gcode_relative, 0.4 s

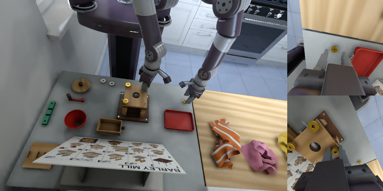R 362 166 142, 0 0 -100, -91 42 0, 25. L 334 425 52, 0 0 -100, 100 1 0, 44. Base. Camera 804 91 716, -56 9 -83, -5 99 15

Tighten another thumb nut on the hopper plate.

T1 G91 G1 X-0.5 Y0.8 Z0.0 A-0.2 B0.3 C-0.2 S39.6
